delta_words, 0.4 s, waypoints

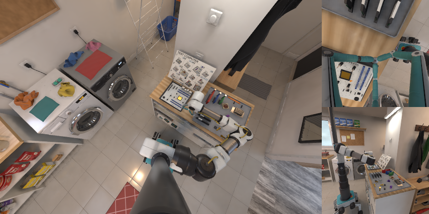R 267 1003 350, 0 100 0, -68 0 -73, 13, tips 0 -12 166, 11 6 167, -12 7 167. Base. Camera 1058, 0 93 36, 100 1 0

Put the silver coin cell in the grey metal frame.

R left 149 up 13 away 100 tipaway 0 close 13t500505498i493496496m507496497 B500500500
